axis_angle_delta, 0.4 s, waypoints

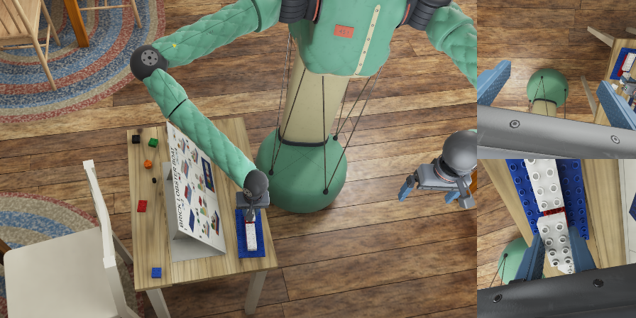R 680 -340 75, 0 0 -100, 10 -99 0, 30. L 836 77 524, 0 0 -100, 0 -100 0, 110. Base. Camera 1368 -428 1467, -55 2 -84, -3 100 5

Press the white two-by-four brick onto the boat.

right position: 0.0 -0.1 -0.3; gripper: 0.0
left position: 0.0 0.0 0.0
base: 0.0 0.0 0.0
